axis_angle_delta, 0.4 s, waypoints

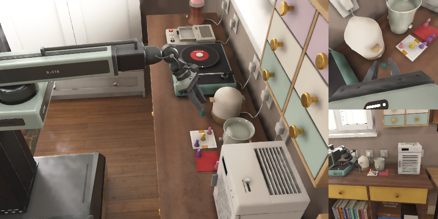R 783 -27 63, 50 -29 -81, -50 -87 1, 34. Camera 559 -1020 996, 5 72 -69, 100 -7 -1

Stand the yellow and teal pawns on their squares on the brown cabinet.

position: 0.8 0.2 -3.7; rotation: 0.50 0.87 0.00 19.2
